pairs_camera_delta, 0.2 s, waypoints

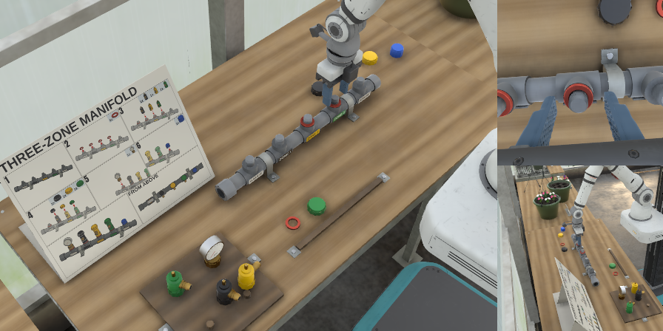R 213 -175 1573, 1 62 79, 73 -54 42, 50. Base. Camera 1228, 0 -61 -79

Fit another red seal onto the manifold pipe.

position x=+7 y=-37 z=+6 | base forward=+0 left=+0 turn_left=+0.0
